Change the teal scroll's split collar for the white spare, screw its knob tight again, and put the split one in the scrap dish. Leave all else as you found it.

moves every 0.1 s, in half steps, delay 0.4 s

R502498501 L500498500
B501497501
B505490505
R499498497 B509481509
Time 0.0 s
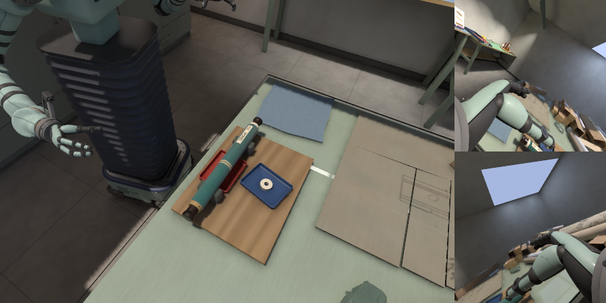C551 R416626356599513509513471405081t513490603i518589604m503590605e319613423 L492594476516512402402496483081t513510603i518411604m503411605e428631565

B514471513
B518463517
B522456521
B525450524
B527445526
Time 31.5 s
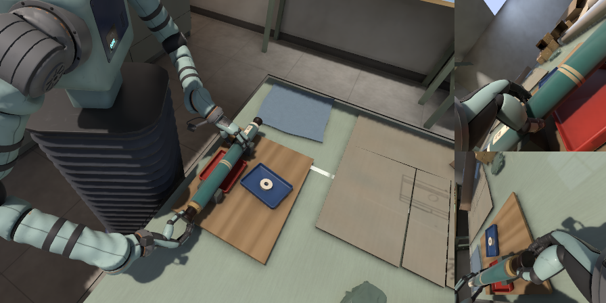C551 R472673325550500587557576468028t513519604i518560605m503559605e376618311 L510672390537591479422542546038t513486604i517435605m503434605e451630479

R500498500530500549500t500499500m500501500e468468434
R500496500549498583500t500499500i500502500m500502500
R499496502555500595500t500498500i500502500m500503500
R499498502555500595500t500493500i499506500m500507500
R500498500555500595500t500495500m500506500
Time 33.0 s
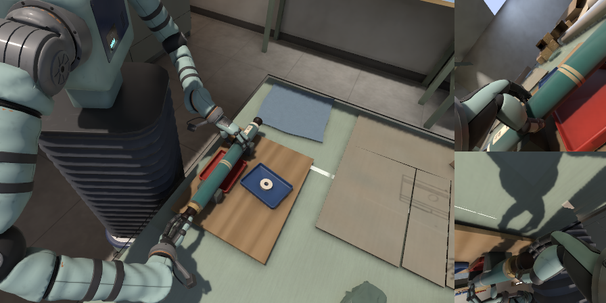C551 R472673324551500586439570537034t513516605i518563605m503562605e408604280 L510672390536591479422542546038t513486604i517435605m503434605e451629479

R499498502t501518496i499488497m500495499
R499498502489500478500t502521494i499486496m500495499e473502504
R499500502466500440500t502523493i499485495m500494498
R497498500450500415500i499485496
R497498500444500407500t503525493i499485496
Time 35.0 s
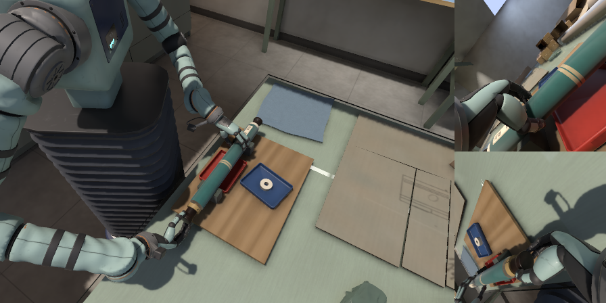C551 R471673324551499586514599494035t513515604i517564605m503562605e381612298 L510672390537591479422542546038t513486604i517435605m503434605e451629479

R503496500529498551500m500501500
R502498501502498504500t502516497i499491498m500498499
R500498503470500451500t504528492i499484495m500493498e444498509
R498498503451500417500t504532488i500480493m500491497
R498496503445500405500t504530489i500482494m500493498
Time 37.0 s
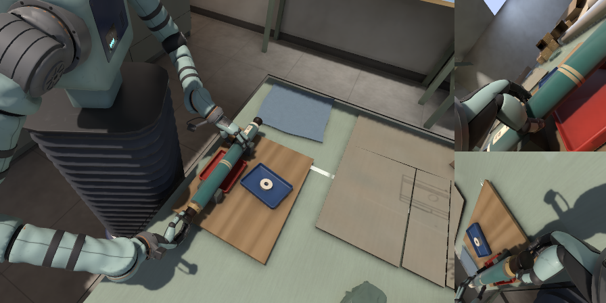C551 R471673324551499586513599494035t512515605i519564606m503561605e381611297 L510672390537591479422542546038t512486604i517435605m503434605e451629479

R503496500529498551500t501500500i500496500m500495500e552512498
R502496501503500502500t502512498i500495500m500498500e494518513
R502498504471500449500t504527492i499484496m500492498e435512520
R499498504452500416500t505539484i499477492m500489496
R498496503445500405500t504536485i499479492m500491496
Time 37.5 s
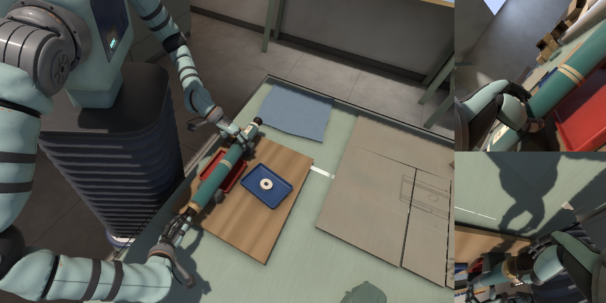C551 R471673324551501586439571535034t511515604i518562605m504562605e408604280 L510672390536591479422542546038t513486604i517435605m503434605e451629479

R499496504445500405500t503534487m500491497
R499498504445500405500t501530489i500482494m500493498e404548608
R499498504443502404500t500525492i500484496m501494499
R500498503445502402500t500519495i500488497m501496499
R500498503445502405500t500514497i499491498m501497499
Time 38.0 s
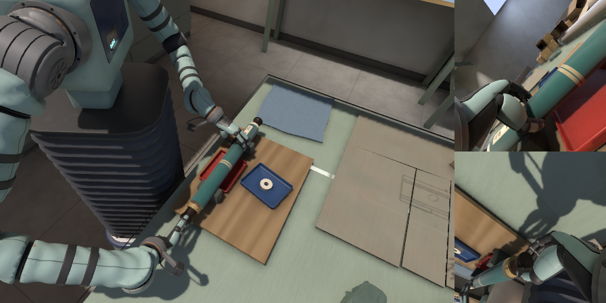C551 R471673324550500586490599506027t514519604i517559605m503558604e392608287 L510672390537591479422542546038t512486604i517435605m503434605e451630479

R499498504445502405500t500509498i499493498m500498499e516552628
R499500504454502420500t500506499i499495499m500498500
R500500503470502448500
R499498502486502473500t501515497i499488498m500494499
R498498499t503527491i499480494m500490497
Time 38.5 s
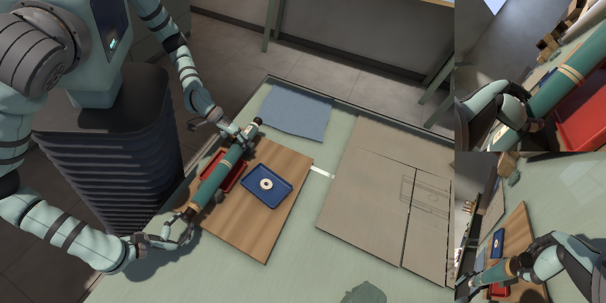C551 R471673324550500587569561460029t512519604i518560605m504560605e376622321 L510672390537591479422542546038t512486604i517435605m503434605e451630479

R498498496t503530489i499478493m500489496
R497496495t503525492i499482495m501491497
R497496495m501491497
Rt503524493
R500498500t503522494i500485496m500492498
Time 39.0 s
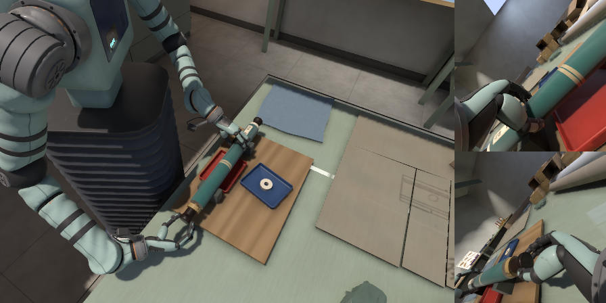C551 R471673323551500586583525451028t512519604i518560605m503559605e382629334 L510672390537591479422542546038t512486604i517435605m503434605e451629479

Rt502520495i500486496m500493498
Rt502518495i500488497m500494498
Rt502516496i499489497
Rt502515496i499490497m500495498
Lt504462485i500529490m500515497
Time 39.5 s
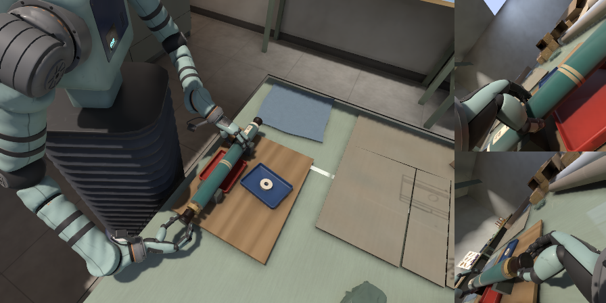C551 R470673322551500586583525451028t512519604i518559605m503559605e381628334 L510672390537591479422542546038t512486604i517435605m503434605e451629479

Rt502516496i499489497
Rt502519495i500487497m501494498
Rt503522494i500486496m501493498
hold
R501496498497498500500i499486496
R507492491483496505500
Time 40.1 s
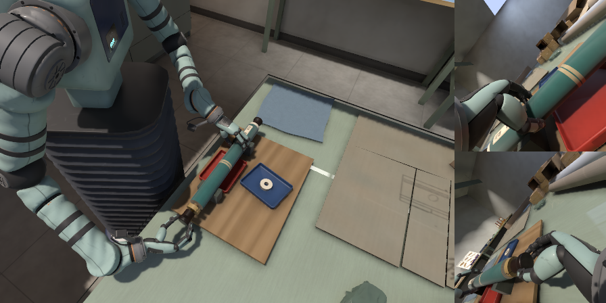C551 R470673322551500586583525451028t512519604i518559605m503559605e381628334 L510672390537591479422542546038t513486604i519435605m503434605e451629479

R512488484470494509500e482486468
R514486483466492511500e476478453
R514486483464492513500
R514488483464492513500t503520494
R515488484466492511500t503522494
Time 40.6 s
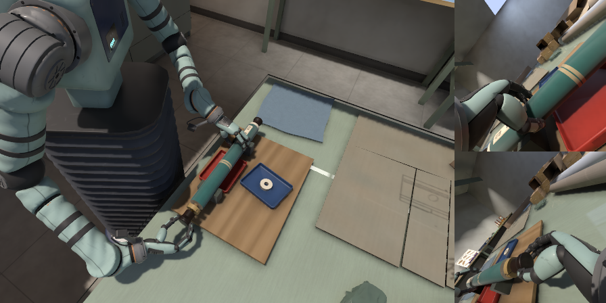C551 R471673321549505587584524451028t512519604i518559605m504559605e381628332 L510672390537591479422542546038t513486604i519435605m503434606e451629479

R518490487466492511500t504524492i499484495m500492497
R520492488466492511500t504527491i499482495m500491497
R520492488464492513500t504528490i499482494
R522494489464494513500
R520496491466492511500t504527491
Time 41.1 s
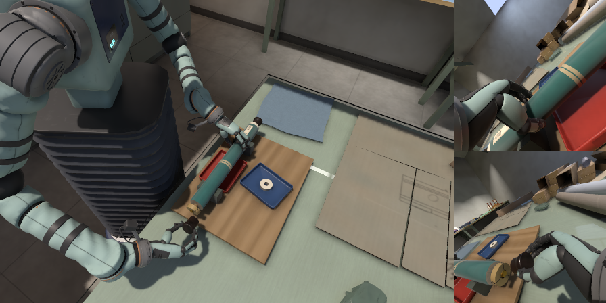C551 R474671316540539583585517451028t512519604i518559605m504559605e377623321 L510672390537591479422542546038t513486604i519435605m503434606e451629479

R520496491464492513500t504525492i498483495e517506488
R520498491464492513500t504524492i498484495m501492497e521512499
R522498492464492513500t503522494i498486496m501493498
R522496492464492513500t503520494
R522496492463492511500i500487496m500494498
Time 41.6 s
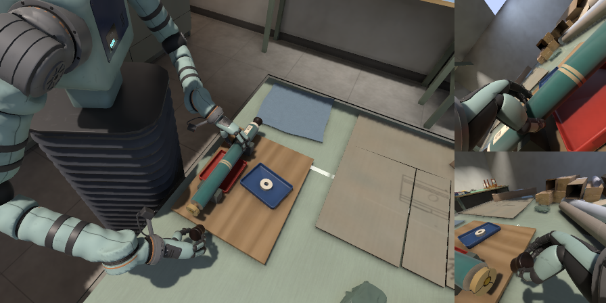C551 R480671312528568567588510453027t512519604i519559605m503559605e379620311 L510672390537591479422542546038t513486604i519435605m503434606e451629479

R521500493463492511500t502519495i500487497
R519504495466492511500
R514510498466492511500t501521494i499486496m500493498
R510516500464492513500
R505518504464492513500
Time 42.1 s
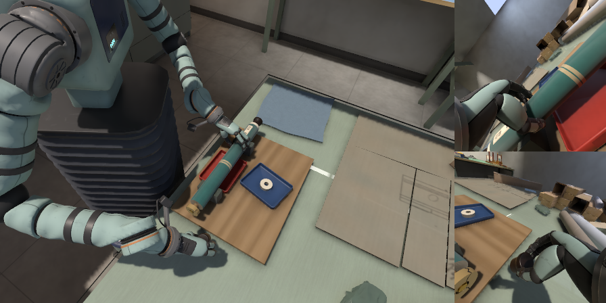C551 R485672309515590542590505457028t513519604i517559605m504559605e385624311 L510672390537591479422542546038t513486604i519435605m503434606e451629479

R502518504467492512500t502523493i499484495
R502516504475494509500t503523493
R500512503486498504500
R499510502
R499510502t502518495i500488497m501494498
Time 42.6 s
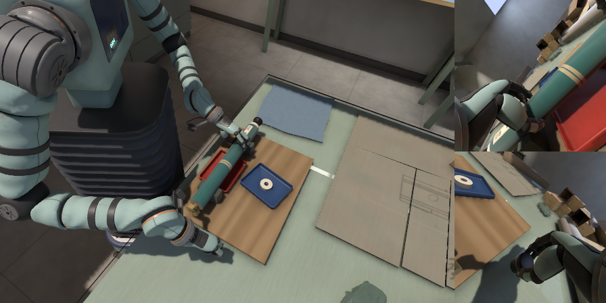C551 R488676307502599510593502463028t512519604i518559605m503559605e392628316 L510672390537591479422542546038t513486604i519435605m503434606e451629479

Rt500506499i500496499m500498499
R499500502500502500500t500499500i500501500m500501500
R499500502500504500500t500499500m500502500
Rt500499500i500502500m500502500
Rt500498500i500502500m500503500
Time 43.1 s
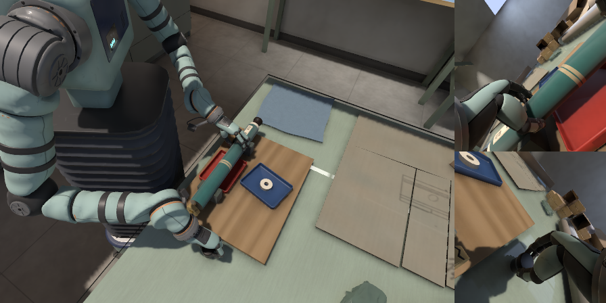C551 R488680307498600498594502465028t512519604i518559605m503559605e394630318 L510672390537591479422542546038t513486604i519435605m503434606e451629479

Rt500494500i500506500m500506500
R502498501t501488499i500511500m500510500
Rt501491500i500509500
Rt501495500i500505500
R500494500i500502500m500503500
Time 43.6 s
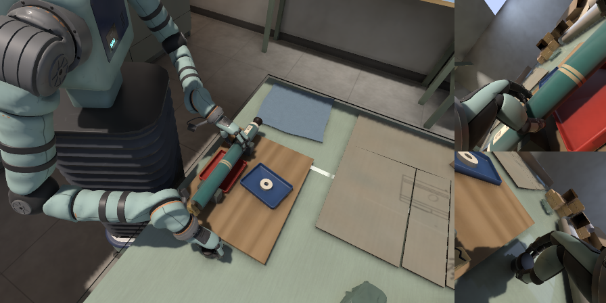C551 R488681307498600498593501463033t512516605i518562605m503561605e394630319 L510672390537591479422542546038t513486604i519435605m503434606e451629479

R500478500506500499500
R498464499512504497500
R498464496523508493500
R497470498533508491500
R496472499534510489500
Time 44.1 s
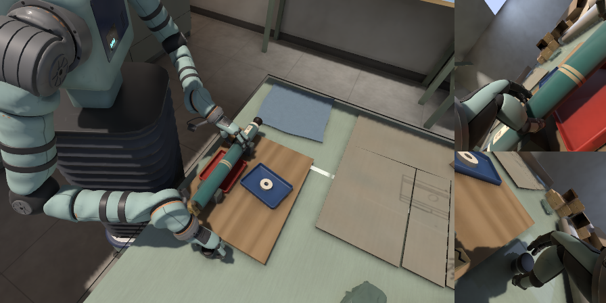C551 R488680307498600498593501463052t513506604i518572605m503571605e394631319 L510672390537591479422542546038t513486604i519435605m503434606e451629479

R490476503534510489500
R485482506536510490500
R481486511536510490500
R480490512536510490500
R479494514535510492500
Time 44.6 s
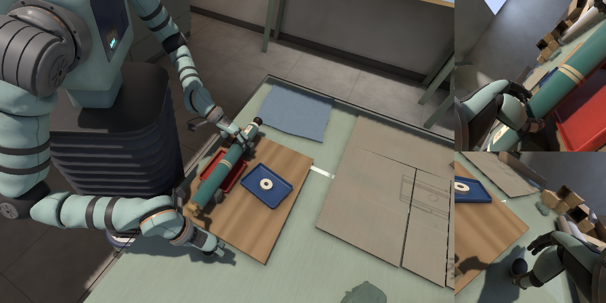C551 R488672307505598521591505458053t513507604i518572605m503572605e391628315 L510672390537591479422542546038t513486604i519435605m503434606e451629479

R479496514533510491500e473490509
R479498514534510489500e473490512
R478500515536510490500e475490509 Lt505461485m501515496
R478502515536510490500e477492510
R479504514536510490500e482494513
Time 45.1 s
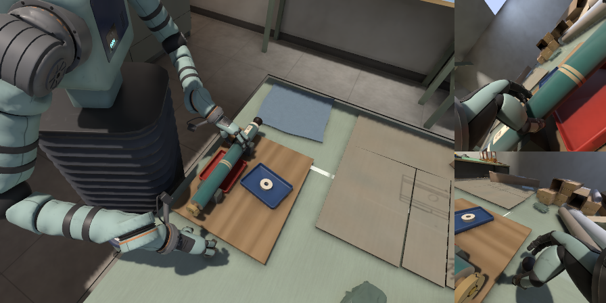C551 R483669311517584551587512452053t513507604i518572605m503572605e384624314 L510672390537591479422542546038t513486604i519435605m503434606e451629479

R480506515536510490500e486498517
R480510515534510489500e491502524
R480512515534510489500e495508529
R480510515536508490500e498510532
R482512519536508490500
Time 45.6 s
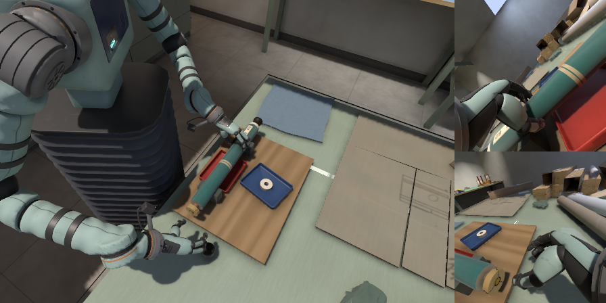C551 R477669315530560574584521449053t513507604i518572605m503572605e377622317 L510672390537591479422542546038t513486604i519435605m504434606e451630479

R488512521535510492500
R495512522535510492500e508510519
R501510524536510490500e513510510
R506508525532508492500
R510504523519506495500
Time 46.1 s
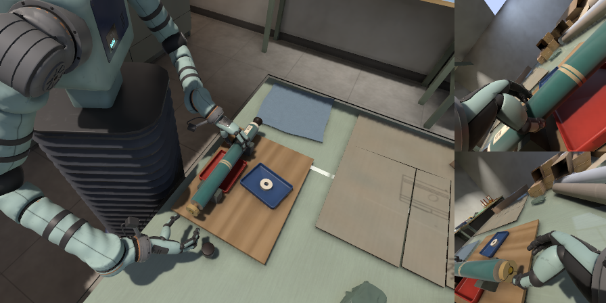C551 R472671320542529586582529450053t513507604i518572605m503572605e376624325 L510672390537591479422542546038t514486604i519435605m504434606e451630479

R511500522
R512498520
R511498519t500504500i500497500m500497500e501500496
R507498513t500509500i500491500m500491500
R505498507t500512500i500488500m500488500
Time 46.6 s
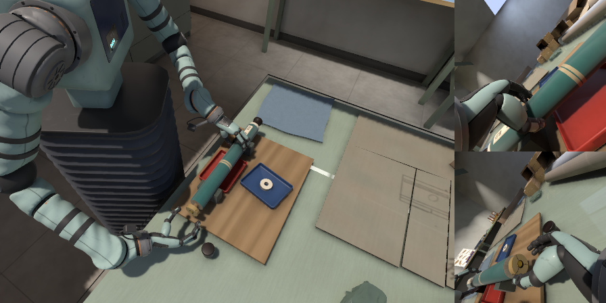C551 R473674326550500586580537453053t513507604i518572605m503572605e379627330 L510672390537591479422542546038t514486604i519435605m504434606e451630479

Rt500504500i500495500m500495500
Rt500511498i500494499m501497499
Rt502524493i499486496m501495498
Rt504537486i499477493m501490497
Rt504536486i499476493m500489497
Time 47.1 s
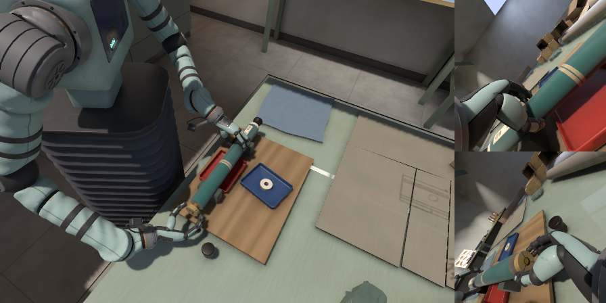C551 R476674330551500586580537453039t513513605i518565605m503565605e379627331 L510672390537591479422542546038t514486604i519435605m504434606e451630479

R500498500t504537484i499474491m500487496
R500498497i499473491
R494496488t504535486i499475492m500488497
R489494478497498500500t504533487i499477493m501490497
R490492471488496503500t503529490i499480495m501491498
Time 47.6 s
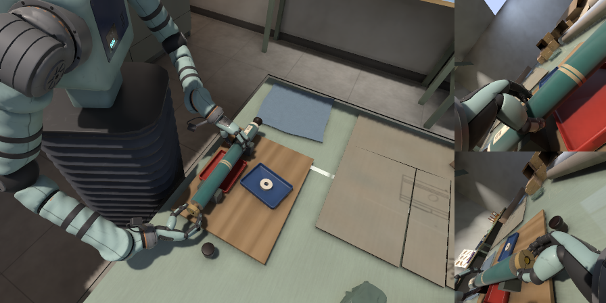C551 R476674330551500586580537453032t513518604i518563605m504562604e379627331 L510672390537591479422542546038t514486604i519435605m504434606e451630479

R498488470476494504500t503525492i499483496m501493498
R517482475471490505500t502521495i500486497m500494499
R535478482468488505500t502518496i500487498m500495499
R546480488465490505500t501516497i500489498
R549484490465490505500t501515497i499490498m500496499
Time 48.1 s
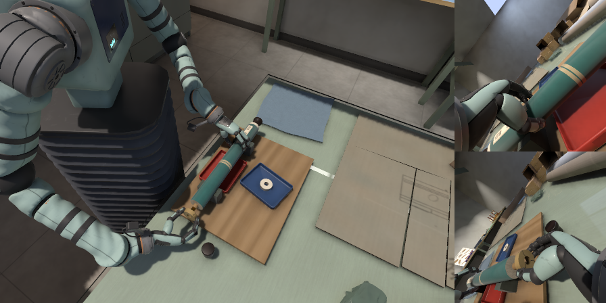C551 R474673326549505587580536453031t513518604i517563605m503561605e378626328 L510672390537591479422542546038t514486604i520435605m504434606e451630479

R551490494465490505500t502516496i499488497m500495498
R550494499465490505500t502519495i499486497m500494498
R548496500465490505500t502522494i499484496m501493498
R548498500465488505500t502526492i499482495m501492498e541506474
R548498500465488505500t503528491i499481495
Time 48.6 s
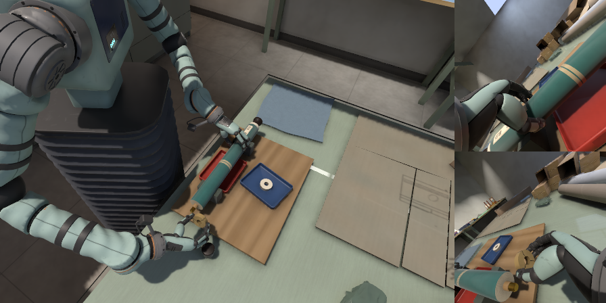C551 R483670321539534585584525451033t513517605i518563606m503562605e381623315 L510672390537591479422542546038t514486604i520435605m504434606e451630479

R548498500464490507500
R550498499464490507500
R548498500465490505500
R547502502465490505500t502526491i500482495
R542510502465490505500t502525492
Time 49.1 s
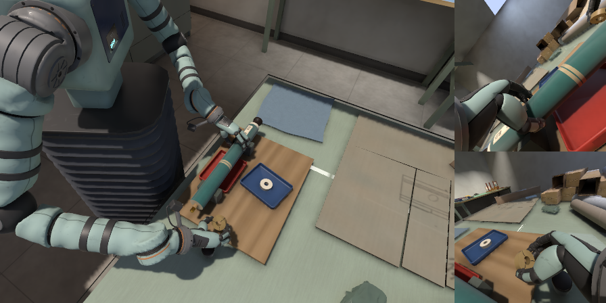C551 R496670320528562573588514454032t513517605i517562605m503561605e392624306 L510672390537591479422542546038t514486604i520435605m504434606e451630479

R526524503463488504500t502524493i500483496m500493498
R512532504466490504500
R503526502476494504500t502523493i499484496
R500518503488496503500t502522494
R499516502t502521494i499485496
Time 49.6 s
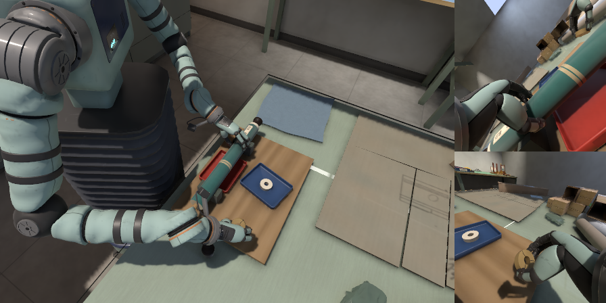C551 R509673319518584550592504460032t513518604i518563605m504561605e406628306 L510672390537591479422542546038t514486604i520435605m504434606e451630479

R497514500t501515497i499489498m500495499
R499506502502502501500t500504500i500497500m500499500
R499500502502504501500t500499500i500501500m500501500
Rt500499500i500502500m500502500
Rt500499500i500502500m500502500
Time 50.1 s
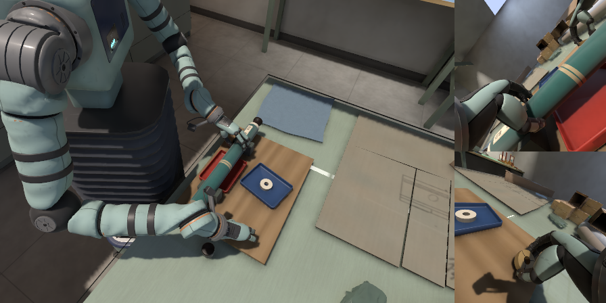C551 R510680319513593535594500465032t513518604i518563605m503561605e410630310 L510672390537591479422542546038t514486604i520435605m504434606e451630479

Rt500498500i500502500m500503500
Rt500493500i500506500m500506500
Rt500491500i500508500m500508500
Rt500493500i500506500
Ri500502500
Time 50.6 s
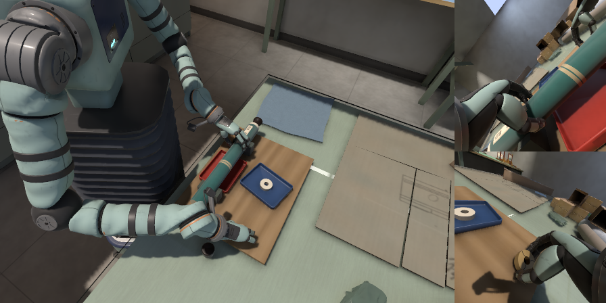C551 R510682319513593535593500464037t513515605i518565606m503563605e410631311 L510672390537591479422542546038t514486604i520435605m504434606e451630479

R500490500499498502500 Lt505461485i497530489
R500470500496496502500
R504454511493492499500
R516450531489486501500t500501500 Lt507461485i502528491m501515496
R530458552485482503500
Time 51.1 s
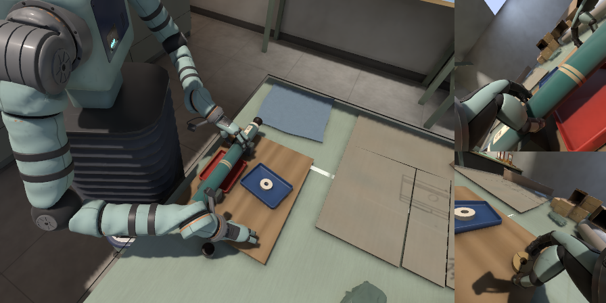C551 R510682319513593535593500464052t512507605i518572606m503571605e410631311 L510672390537591479422542546038t514486604i520435605m504434606e451630479

R541476574483482502500
R545490584484482500500
R547496586486482502500
R547498586485482503500
R545498584485482503500
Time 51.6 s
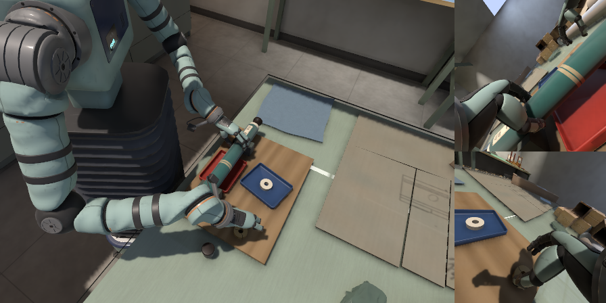C551 R513672325508596528596499473053t512507605i518572606m503572605e414631310 L510672390537591479422542546038t513486604i517435605m504435605e451629479

R543498580486482502500
R536498570484482500500 Lt504461485i499529490
R527502552484482500500
R515514530486482502500
R504518514489484501500
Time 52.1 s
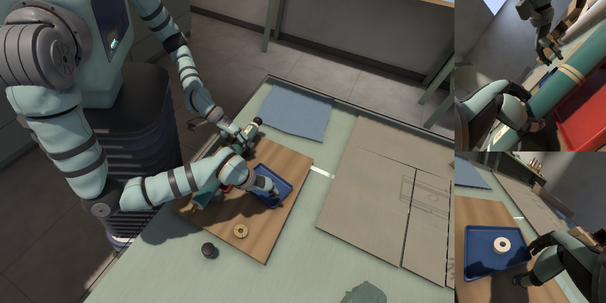C551 R526671348503599514600499490052t512507605i518572606m503572605e432634321 L510672390537591479422542546038t514486604i518435605m505435605e451630479

R501510506494492501500
hold
R498496499500500500500
R498496499
R500502500
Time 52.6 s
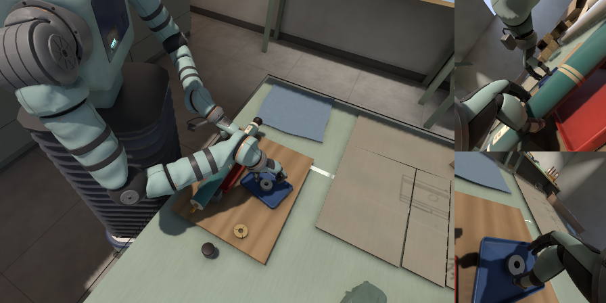C551 R533675360500600500600500507052t512507605i518572606m503572605e442633326 L510672390536591479422542546038t513486604i516435605m504435605e451630479

R500514500
R500520500
R500518500
R500514500
R497514500
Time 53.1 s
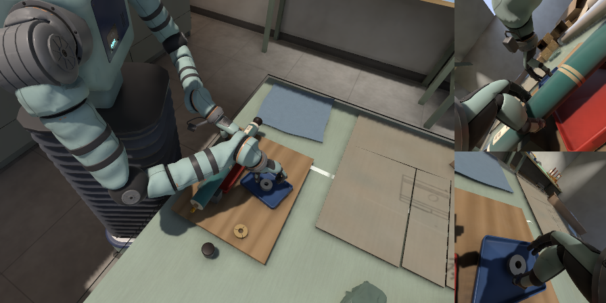C551 R533676360500600500600500508052t512507605i518572606m503572605e443632326 L510672390536591479422542546038t513486604i516435605m504435605e451630479

R499510502t500503500i500496500m501496500
R500506500t500509500i500491500m501490500
R500502500t500510500i500489500m500488500
Rt500510500i500493500m500493500
R497498500t500504500i500494500m500495500
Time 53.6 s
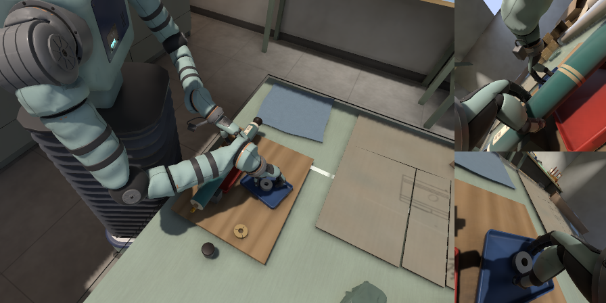C551 R533681359500600500600500508052t512507605i518572606m503572605e443632327 L510672390536591479422542546038t513486604i516435605m504435605e451630479

Rt501510498i499492498m500497499
Rt502525493i499482495m500492497
Rt504537485i499475491m500488495
Rt504535486i499477492m500490496
Rt504535487i499475492m501488497
R500496500t503531489i498477493
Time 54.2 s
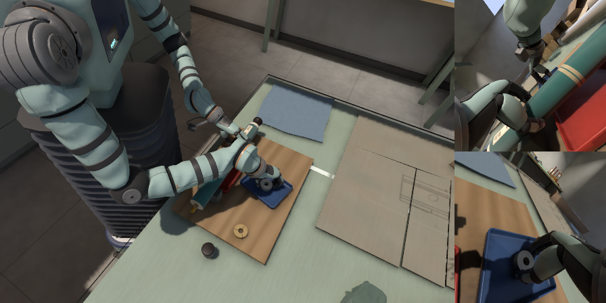C551 R533682359500600500600500508035t512515605i518563606m503561605e443632327 L510672390536591479422542546038t513486604i516435605m504435605e451630479

R500478500506502499500t502526492i498481495m501490498
R498456499513506500500t502519495i498486496m501493498
R489450488523512500500t501510498i499491498m500496499
R477454477530514501500t501508499i500493499m501497499
R466470465533516501500t501510499i500492499
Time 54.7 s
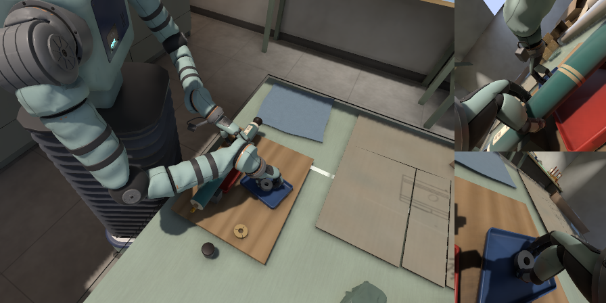C551 R533682359500600500600500508032t512517605i519561605m503560605e443632327 L510672390536591479422542546038t513486604i516435605m504435605e451630479

R457486458534518499500t501515497i499490498m501496498 Lt504461485i501528490
R452496454534516499500t502522495i499486497m500494498
R450496453534516499500t502525494i499485496m500493498
R450496453534518499500t503527492i499482495m500491498
R450498453534516499500
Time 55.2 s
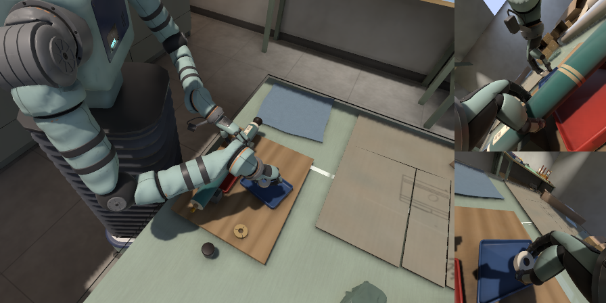C551 R529672355501597522600500497034t512514605i518561606m503560605e435633322 L510672390536591479422542546038t513486604i516435605m504435605e451630479

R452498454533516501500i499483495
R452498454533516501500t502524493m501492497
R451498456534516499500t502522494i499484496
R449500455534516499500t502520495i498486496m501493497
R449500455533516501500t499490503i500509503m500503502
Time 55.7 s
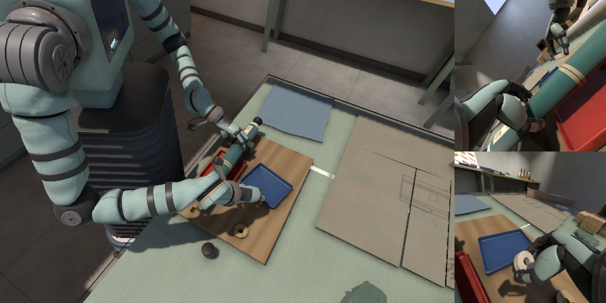C551 R516670343508585552598502481032t512516605i518561606m503560605e416632313 L510672390537591479422542546038t514486604i519435605m505434605e451630479

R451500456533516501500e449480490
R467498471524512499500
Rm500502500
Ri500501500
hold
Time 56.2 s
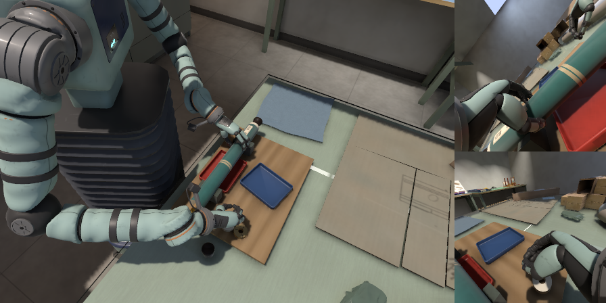C551 R502670331518565574594510468005t514534600i517548603m504554603e400626306 L510672390537591479422542546038t514486604i519435605m505434605e451630479

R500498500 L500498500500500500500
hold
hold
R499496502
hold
